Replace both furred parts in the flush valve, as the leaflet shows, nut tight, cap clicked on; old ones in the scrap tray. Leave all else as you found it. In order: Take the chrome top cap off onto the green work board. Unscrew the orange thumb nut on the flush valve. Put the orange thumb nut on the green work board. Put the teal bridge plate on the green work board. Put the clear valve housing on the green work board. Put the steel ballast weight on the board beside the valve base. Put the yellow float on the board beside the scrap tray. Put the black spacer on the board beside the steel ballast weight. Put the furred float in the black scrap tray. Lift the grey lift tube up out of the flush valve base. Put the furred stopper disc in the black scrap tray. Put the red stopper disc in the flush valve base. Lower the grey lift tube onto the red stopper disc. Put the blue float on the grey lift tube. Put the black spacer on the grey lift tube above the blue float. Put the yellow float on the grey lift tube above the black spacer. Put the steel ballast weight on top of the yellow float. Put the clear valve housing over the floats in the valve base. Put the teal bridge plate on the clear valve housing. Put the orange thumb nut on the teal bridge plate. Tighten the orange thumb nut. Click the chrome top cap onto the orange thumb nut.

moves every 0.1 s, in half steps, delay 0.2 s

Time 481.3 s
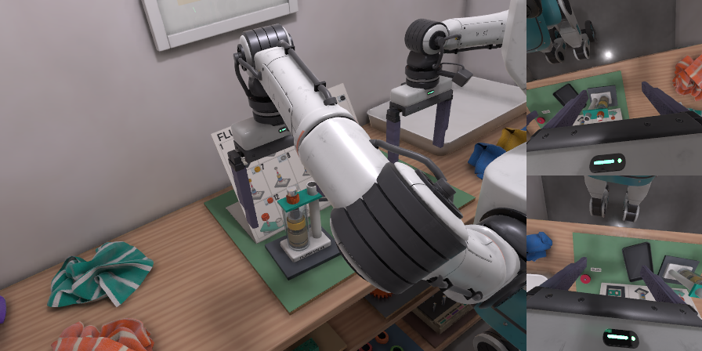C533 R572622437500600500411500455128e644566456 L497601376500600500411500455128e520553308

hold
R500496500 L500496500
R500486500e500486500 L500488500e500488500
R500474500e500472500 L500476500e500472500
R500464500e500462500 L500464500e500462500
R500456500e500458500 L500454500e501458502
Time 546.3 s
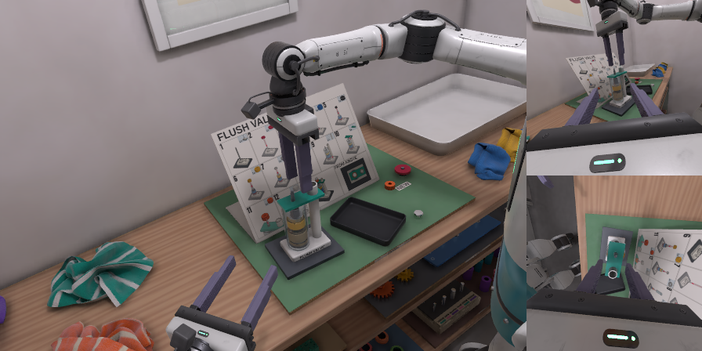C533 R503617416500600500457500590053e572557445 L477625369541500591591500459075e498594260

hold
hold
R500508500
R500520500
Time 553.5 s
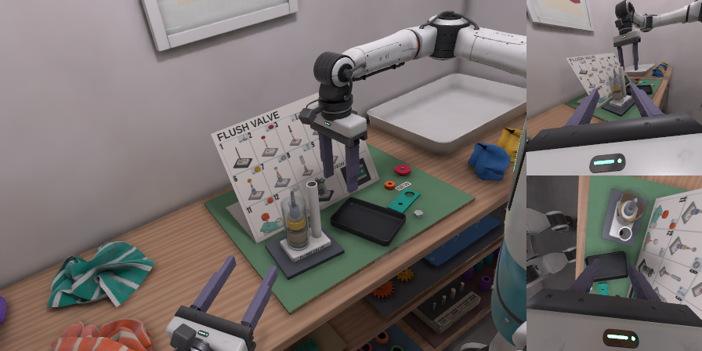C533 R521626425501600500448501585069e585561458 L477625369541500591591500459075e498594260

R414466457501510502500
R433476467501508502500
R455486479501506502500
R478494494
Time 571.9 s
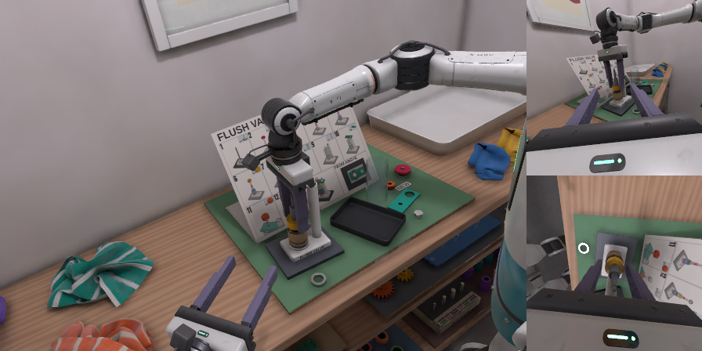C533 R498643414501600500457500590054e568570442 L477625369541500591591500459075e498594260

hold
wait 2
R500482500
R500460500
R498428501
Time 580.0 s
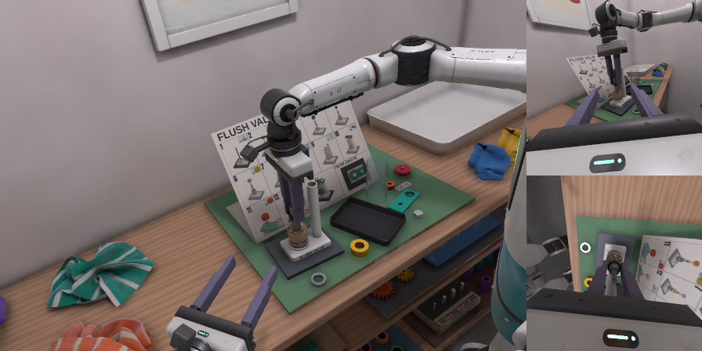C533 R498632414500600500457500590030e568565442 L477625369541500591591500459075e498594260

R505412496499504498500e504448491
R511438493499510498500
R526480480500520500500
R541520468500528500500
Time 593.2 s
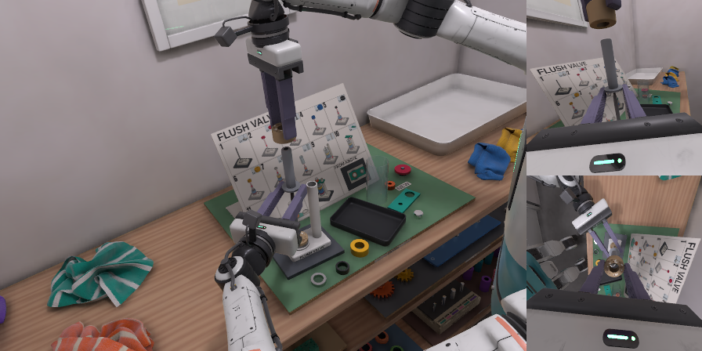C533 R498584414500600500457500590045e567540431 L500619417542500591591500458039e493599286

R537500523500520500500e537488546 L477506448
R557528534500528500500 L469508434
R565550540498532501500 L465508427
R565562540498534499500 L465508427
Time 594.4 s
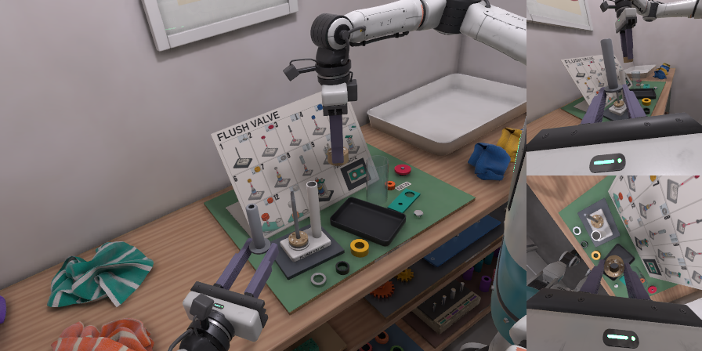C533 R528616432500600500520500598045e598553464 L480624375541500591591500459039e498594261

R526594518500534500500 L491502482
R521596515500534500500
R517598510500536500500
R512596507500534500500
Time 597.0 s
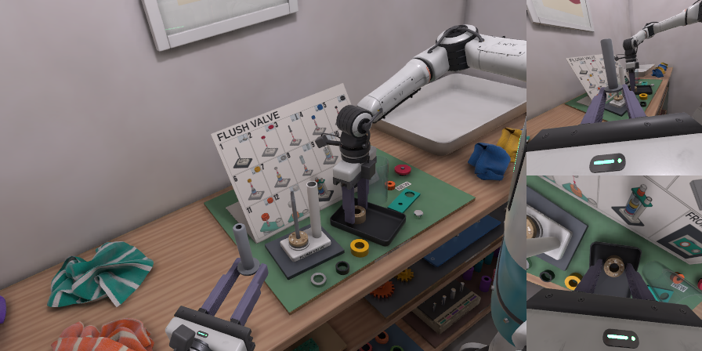C533 R537661438500600500565500576056e603572468 L477625369542500591591500458039e498594260

R498424499503524503500
R492416494505532505500
R485416492505536505500e492454494
R480420487505536505500
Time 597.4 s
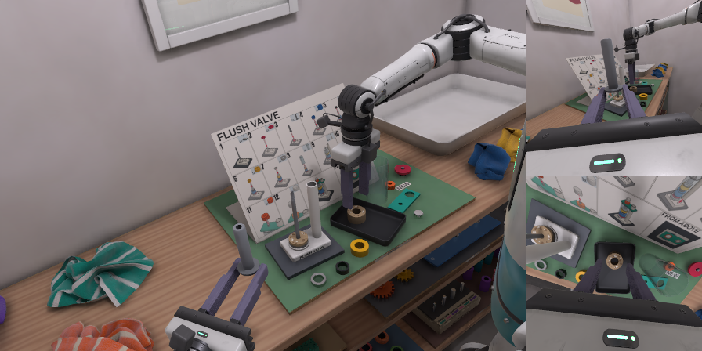C533 R537645437497600503576500565059e605566468 L477625369542500591591500458039e498594260

R475422484507536502500
R467424478507536502500
R458430474507536502500
R453438472509534502500
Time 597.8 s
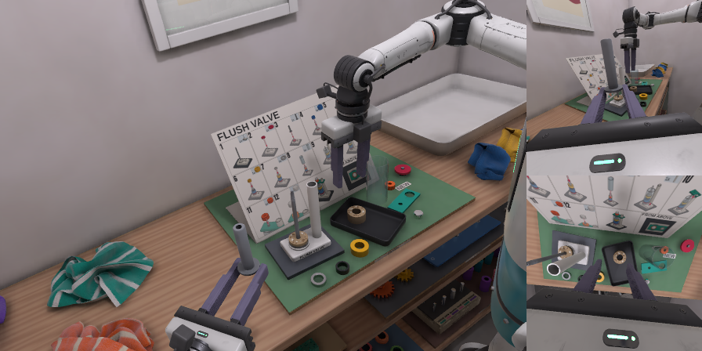C533 R531628434496599509591500542059e599556465 L477625369542500591591500458039e498594260

R446444469509534502500
R440452465509536502500
R435460460509536502500
R431472459509536502500
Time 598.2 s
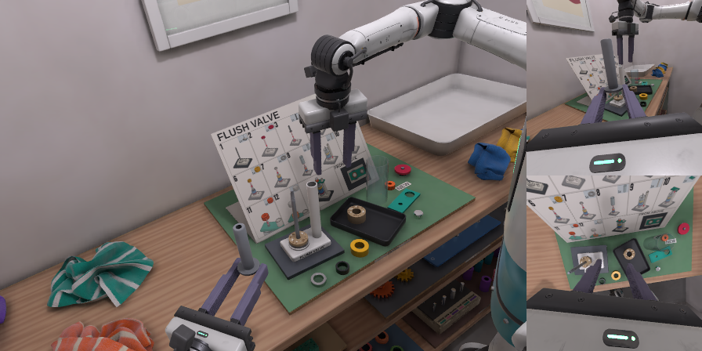C533 R519615427498599516599500516059e585549455 L477625369542500591591500458039e498594260

R430486457509536502500
R433506458509534502500
R438520463508532500500
R458528476506524500500
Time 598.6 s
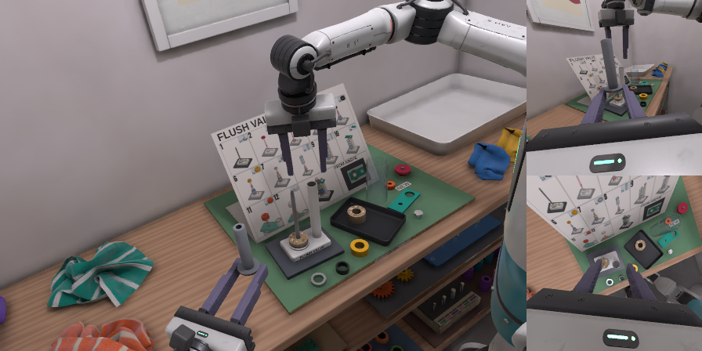C533 R504612417503597523599500488059e569547437 L477625369541500591591500459039e498594260

R478528489504516501500
R494518500
hold
hold
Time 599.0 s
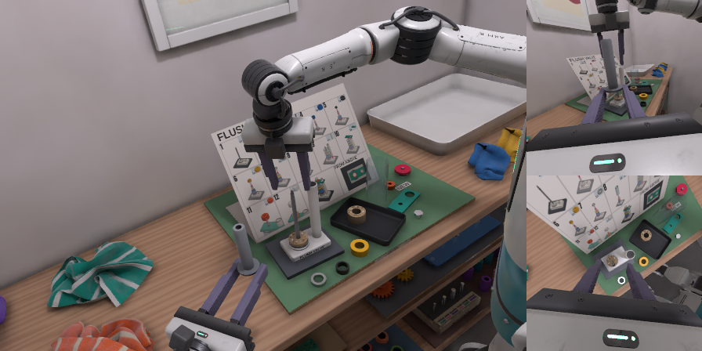C533 R498617414507597525597500475059e562551428 L477625369542500591591500458039e498594260

hold
R498514501
R501532502
R501560502
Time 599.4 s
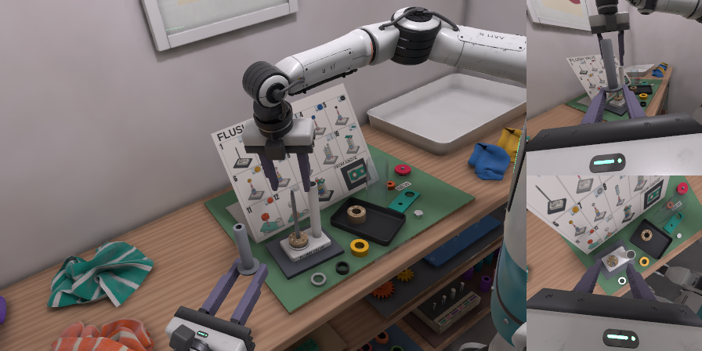C533 R498618414506597525597500475059e562551429 L477625369542500591591500458039e498594260

R501582502
R499596498
R499598498
R500596500
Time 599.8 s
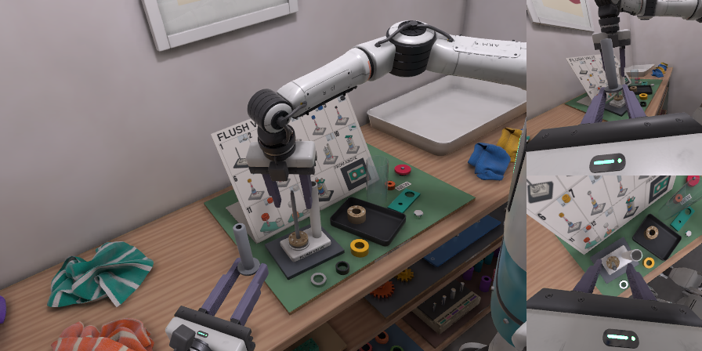C533 R498635414507597525597500476059e561560430 L477625369542500591591500458039e498594260

R500588500
R500566500
R500542500
R500520500
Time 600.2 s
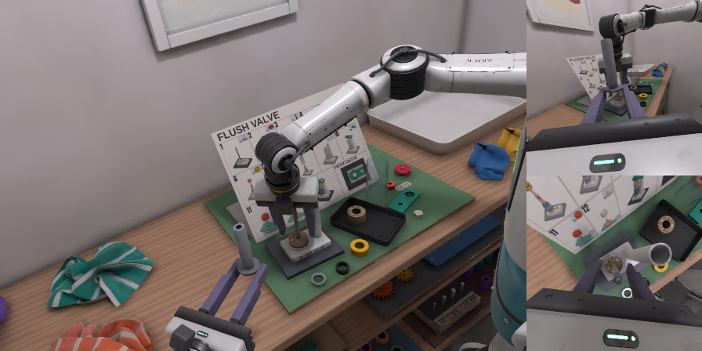C533 R498654414507597525597500475059e560570429 L477625369542500591591500458039e498594260

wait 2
R500498500500500500480
hold
R500500500
hold
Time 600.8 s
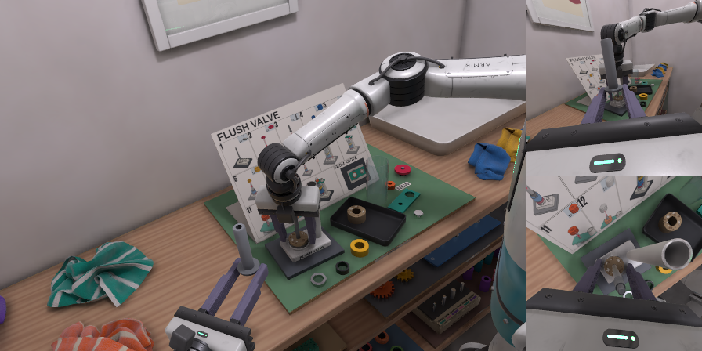C533 R498656414506597525597500476059e560571429 L477625369542500591591500458039e498594260

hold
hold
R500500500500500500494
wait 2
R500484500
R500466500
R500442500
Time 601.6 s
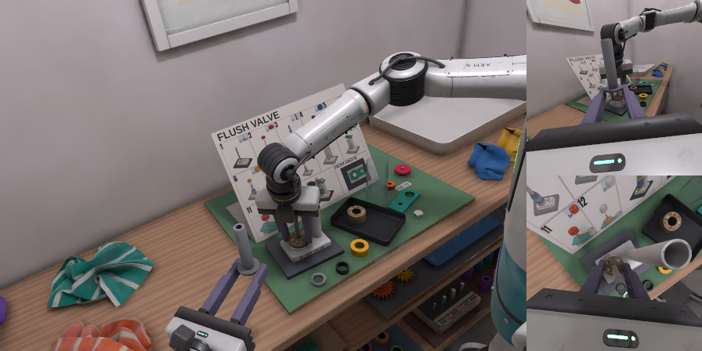C533 R498656414506597525597500476045e560571429 L477625369542500591591500458039e498594260

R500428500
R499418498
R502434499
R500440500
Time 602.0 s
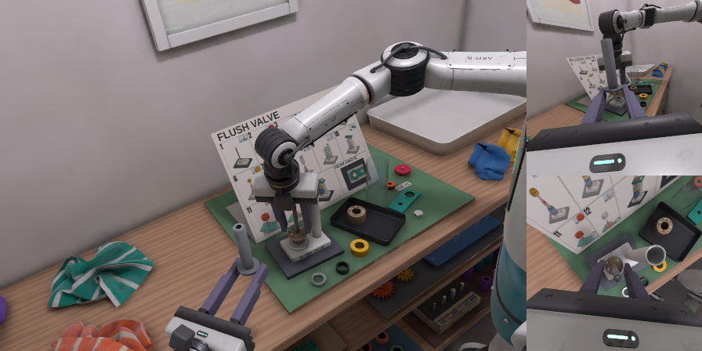C533 R498643414506597525597500476046e561563430 L477625368542500591591500458039e498594260

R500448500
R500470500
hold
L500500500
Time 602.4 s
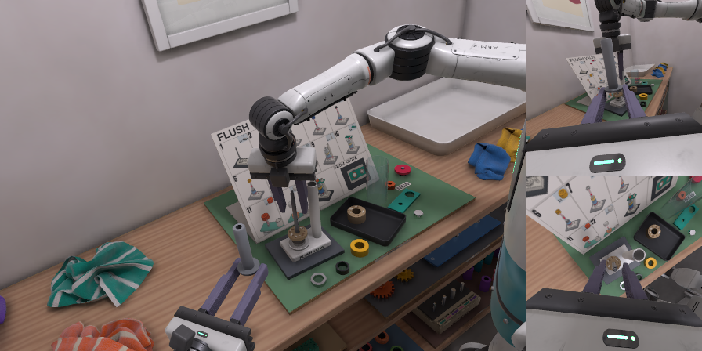C533 R498631414506597525597500476039e561557430 L477625369542500591591500458039e498594260

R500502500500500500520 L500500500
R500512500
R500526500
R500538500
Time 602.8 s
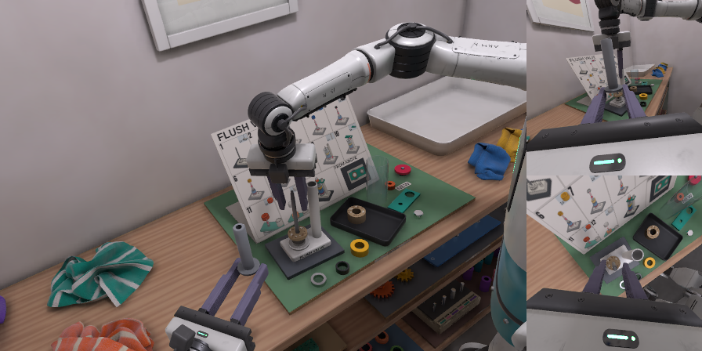C533 R498631414506597525597500476039e561558430 L477625369542500591591500458039e498594260

R500544500
R500544500
R500542500
R500536500
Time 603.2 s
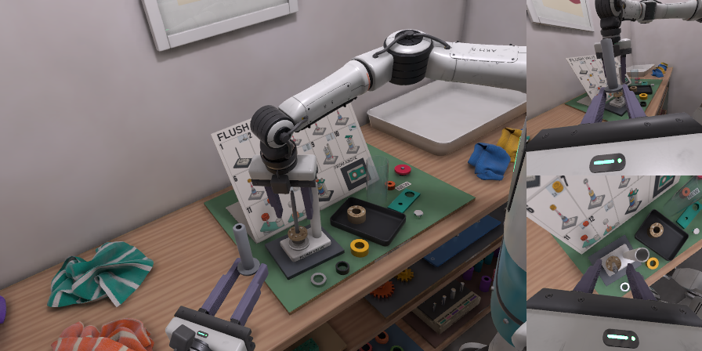C533 R498639414506597525597500475059e561563430 L477626369542500591591500458039e498594260

R500530500
R500524500
R500520500
R500512500
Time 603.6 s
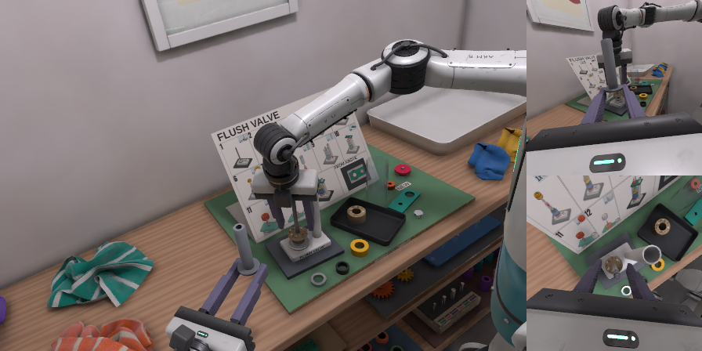C533 R498647414506597525597500475059e560566430 L477626369542500591591500458039e498594260

hold
hold
R500506500
R500514500
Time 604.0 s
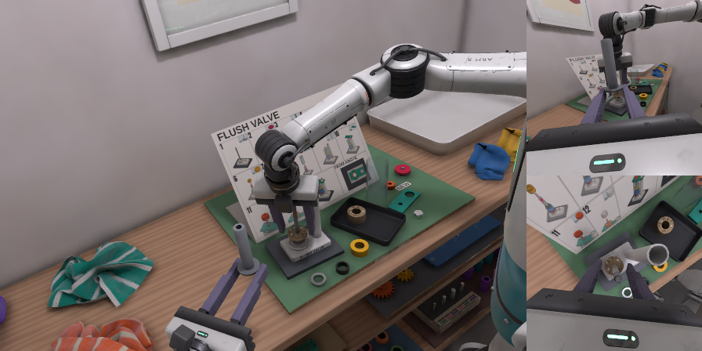C533 R498649414506597525597500476059e560567429 L477625369542500591591500458039e498594260

R500516500
R500514500
hold
R500504500
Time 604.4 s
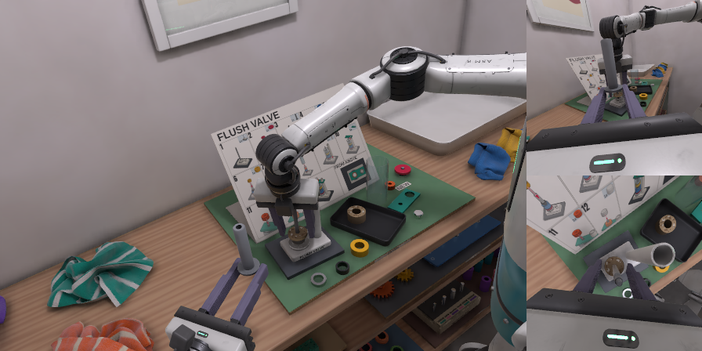C533 R498652414506597525597500476059e560569429 L477626369542500591591500458039e498594260

R500500500500500500460
R500500500500500500460
R500500500500500500460
hold
R500500500500500500460
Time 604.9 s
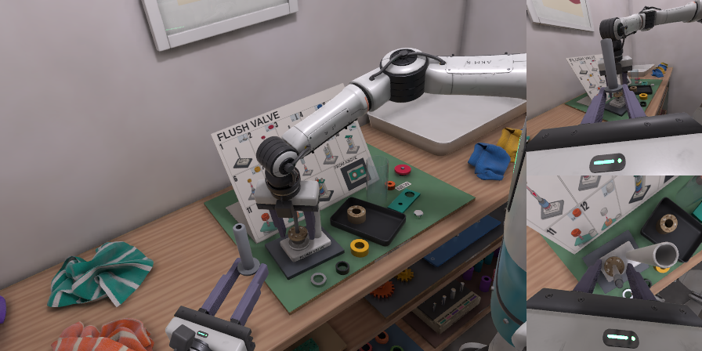C533 R498652414506597525597500476050e560569429 L477625369542500591591500458039e498594260

R500500500500500500490
R500500500500500500490
R500500500500500500490
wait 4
R500486500
R500470500
R500454500
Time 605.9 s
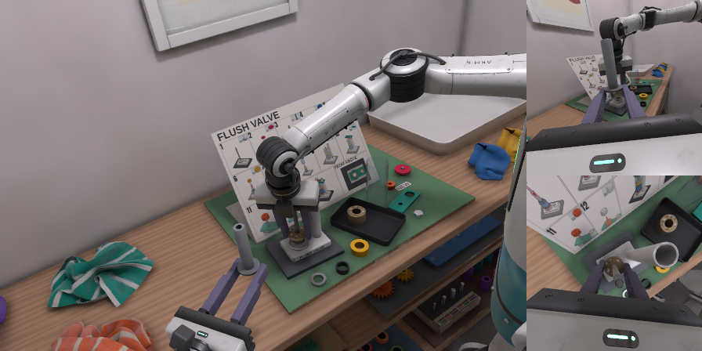C533 R498652414506597525597500476044e560569429 L477626369542500591591500458039e498594260

R500446500
R499438498
R499438498
R499442498
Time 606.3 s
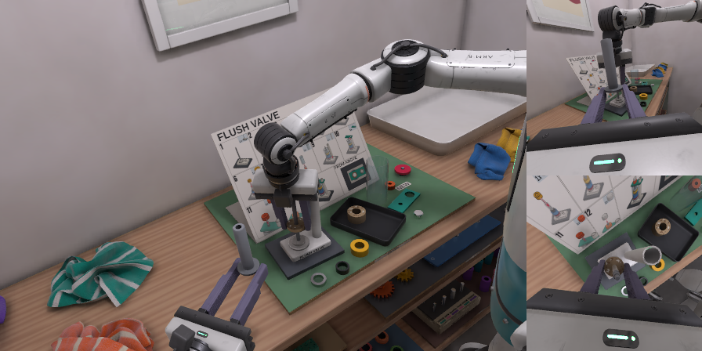C533 R498643414506597525597500476044e561564430 L477626369542500591591500458039e498594260

R499446498
R499446498
R499446498
R499448498
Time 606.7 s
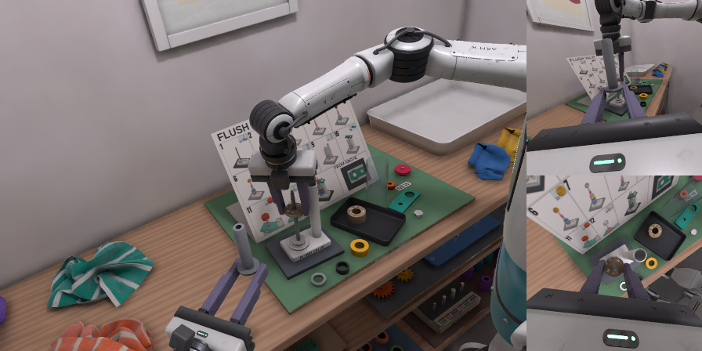C533 R498632414506597525597500476044e561558430 L477626369542500591591500458039e498594260

R499444498
R499432498
R499420498
R506424500
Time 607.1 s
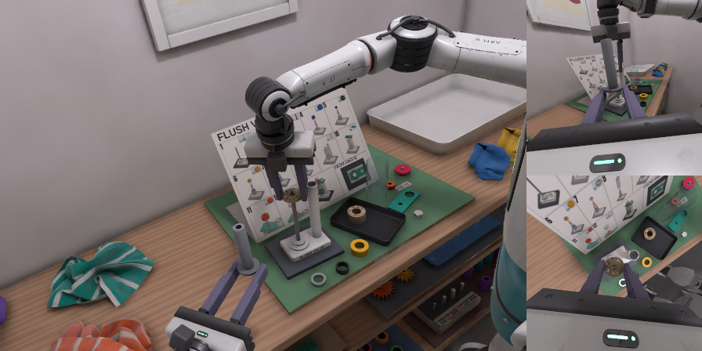C533 R498620414506597525597500475044e562553429 L477626369542500591591500458039e498594260

R518448503500498500500
R545484514499494498500
R576510520499490498500
R594530526499488498500
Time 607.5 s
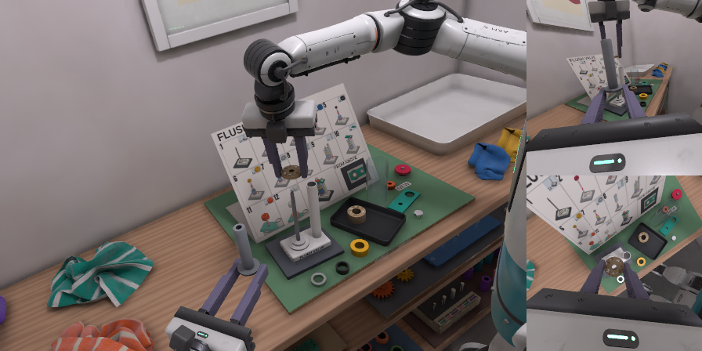C533 R503608415505597525597501478044e566546433 L477626368542500591591500458039e498594260

R597542527499488498500
R592558524499488498500
R587570522499488498500
R581578521499486496500
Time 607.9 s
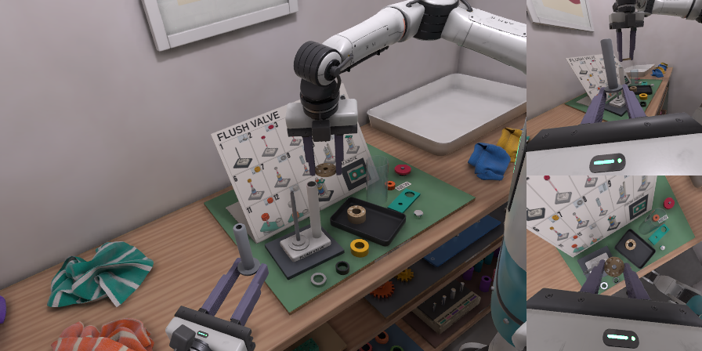C533 R523617421502597526599501487044e580547450 L477626369542500591591500458039e498594260

R574580519499486498500
R571584518499486498500e544536538
R567586517499488498500e543536534
R556592514500488500500e532540524
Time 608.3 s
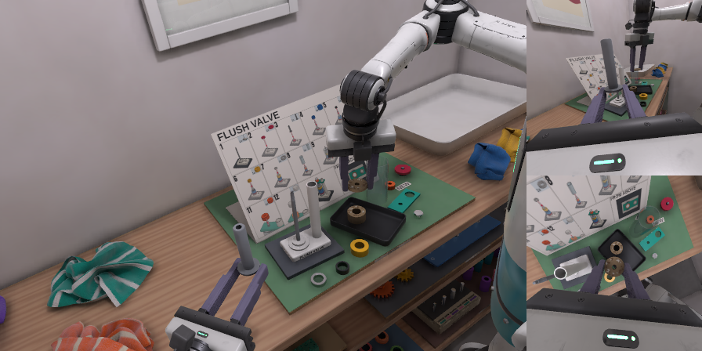C533 R539635425500597526600500498044e591555461 L477625369542500591591500458039e498594260

R542596511500486500500e519548516
R524592506500490500500e504544507
R509582502500494500500
R500558500500496500500
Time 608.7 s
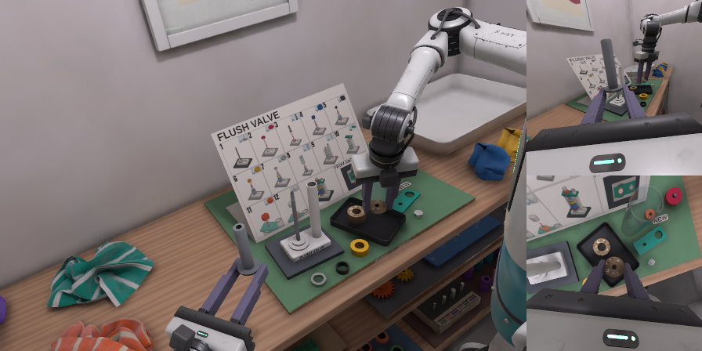C533 R549655427498597526600500507044e595564464 L477625369542500591591500458039e498594260

R500532500
R501512502
R500504500
R500500500
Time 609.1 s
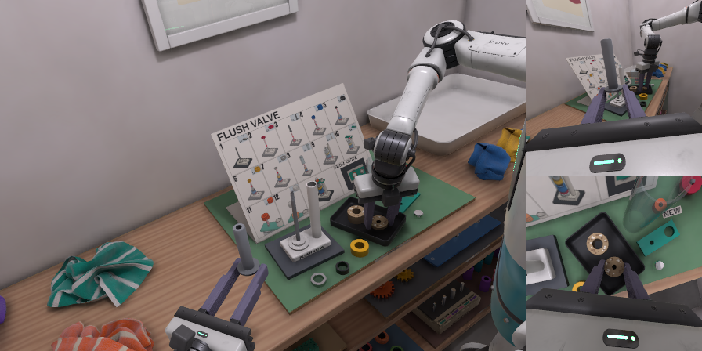C533 R549664428498597526600500509044e594569464 L477626369542500591591500458039e498594260

hold
hold
R500498500
R500502500500500500512
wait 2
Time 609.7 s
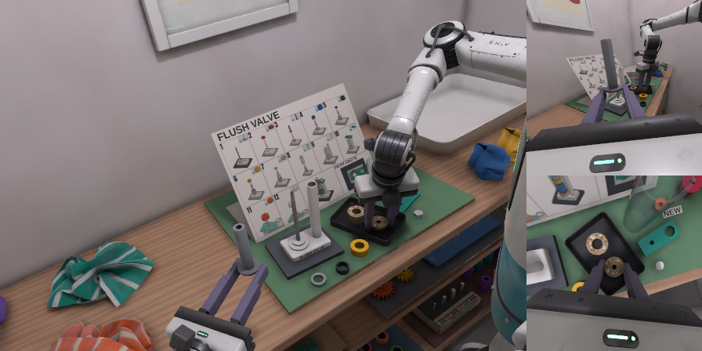C533 R549664428498597526600500508044e594569464 L477626369542500591591500458039e498594260

hold
hold
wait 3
R500482500
R501460502500500500505
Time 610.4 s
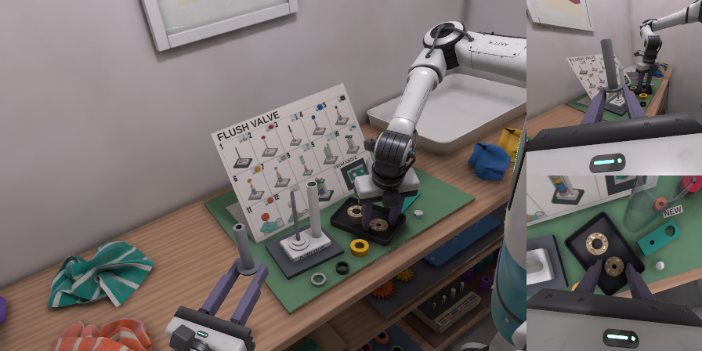C533 R549664428498597526600500508056e594570464 L477625369542500591591500458039e498594260

R501432504500504500500
R505410509500510500500
R516404527500512500500e540446510
R527410546499514498500
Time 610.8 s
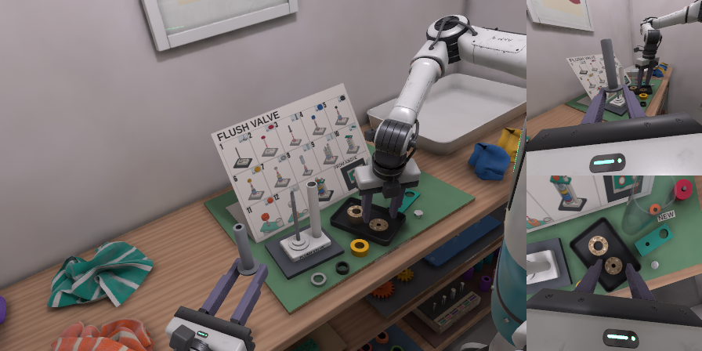C533 R549653428498597526600501506056e598563465 L477625369542500591591500458039e498594260

R536422563499514498500
R541436574500514500500
R546452583500514500500
R549464588501514498500
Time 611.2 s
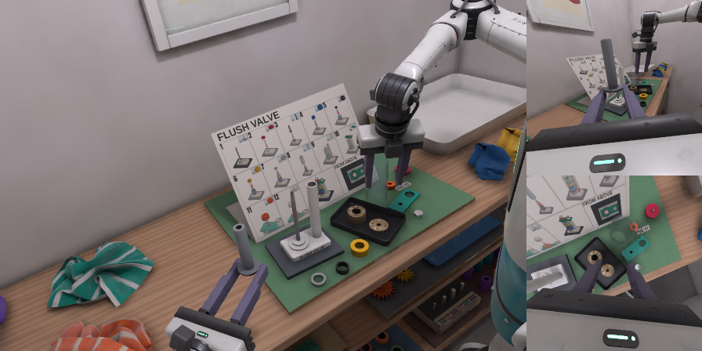C533 R557633441501597525600501495061e615555470 L477625369542500591591500458039e498594260

R552484591501514498500
R553502593502514499500e585516501
R552524591502512499500
R546542585502512499500
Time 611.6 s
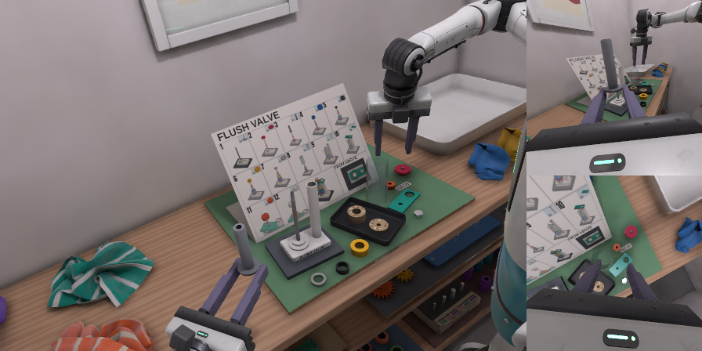C533 R567628459504597525599500485061e636557471 L477626368542500591591500458039e498594260

R544562575500514500500
R537574567500514500500
R528586550502514499500
R517590531502512499500
